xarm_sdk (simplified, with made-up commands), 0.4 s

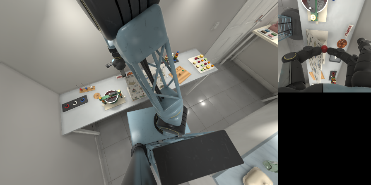R 543 220 334, 1 0 -100, 98 22 1, 15, tips 0 -21 158, 30 103 172, 0 17 159, -30 104 172. Base. Camera 2 189 983, 44 -10 -89, -22 -97 0
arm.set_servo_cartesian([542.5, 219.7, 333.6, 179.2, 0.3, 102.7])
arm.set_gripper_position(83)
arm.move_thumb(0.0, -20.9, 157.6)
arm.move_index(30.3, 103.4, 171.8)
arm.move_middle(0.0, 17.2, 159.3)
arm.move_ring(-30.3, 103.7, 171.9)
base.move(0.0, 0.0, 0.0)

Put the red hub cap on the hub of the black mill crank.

arm.set_servo_cartesian([476.7, 333.5, 336.5, 179.8, 0.1, 102.0])
arm.set_gripper_position(1)
arm.move_thumb(0.0, -18.7, 156.3)
arm.move_index(30.3, 103.1, 172.0)
arm.move_middle(0.0, 13.2, 157.3)
arm.move_ring(-30.3, 103.4, 172.1)
